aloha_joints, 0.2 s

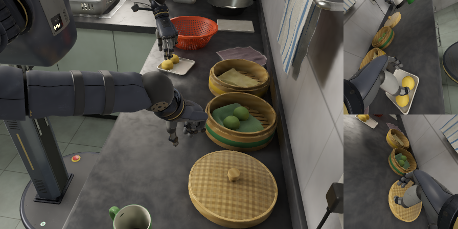R joints 105 67 -117 100 115 -43 -35, 527 -290 153, 0 0 -100, 58 82 0, 33, tips 15 23 124, 24 70 125, 7 71 125, -10 40 66, -21 39 60. L joints 101 83 -124 121 100 -36 -34, 399 284 83, 0 0 -100, -50 87 0, 65, tips 14 -7 124, 24 -86 126, 7 -87 126, -10 -40 66, -22 -39 59. Torso joints 691. Base. Camera 562 -817 648, -9 77 -63, 99 12 0
[1.762, 1.455, -2.172, 2.114, 1.740, -0.627, -0.593, 0.67, 0.014, -0.007, 0.124, 0.024, -0.086, 0.126, 0.007, -0.087, 0.126, -0.010, -0.040, 0.066, -0.022, -0.039, 0.059, 1.839, 1.174, -2.050, 1.744, 2.004, -0.758, -0.611, 0.34, 0.015, 0.023, 0.124, 0.024, 0.070, 0.125, 0.007, 0.071, 0.125, -0.010, 0.040, 0.066, -0.021, 0.039, 0.060, 0.691, 0.000, 0.000, 0.000]

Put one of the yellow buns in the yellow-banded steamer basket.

[1.714, 1.436, -2.187, 2.091, 1.732, -0.575, -0.618, 0.67, 0.015, -0.007, 0.124, 0.024, -0.087, 0.126, 0.007, -0.087, 0.126, -0.010, -0.040, 0.065, -0.021, -0.039, 0.059, 1.840, 1.175, -2.050, 1.746, 2.003, -0.758, -0.610, 0.34, 0.015, 0.023, 0.124, 0.024, 0.070, 0.125, 0.007, 0.071, 0.125, -0.010, 0.040, 0.066, -0.021, 0.039, 0.060, 0.691, 0.000, 0.000, 0.000]
